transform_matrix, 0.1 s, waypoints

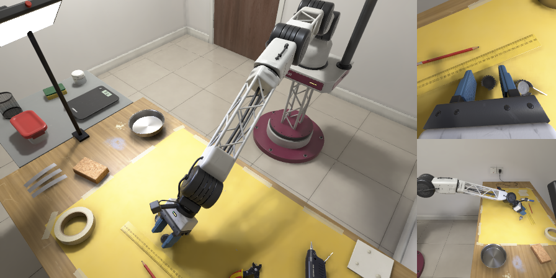R 1392 195 31, 74 -14 -66, -18 -98 0, 46. Camera 1545 503 778, -52 -46 -73, -66 75 0
matrix: 0.645 -0.182 0.742 1.392 -0.121 -0.983 -0.135 0.195 0.754 -0.003 -0.656 0.031; gripper: 0.046

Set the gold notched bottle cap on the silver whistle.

matrix: 0.642 -0.188 0.744 1.393 -0.127 -0.982 -0.139 0.193 0.756 -0.005 -0.654 0.023
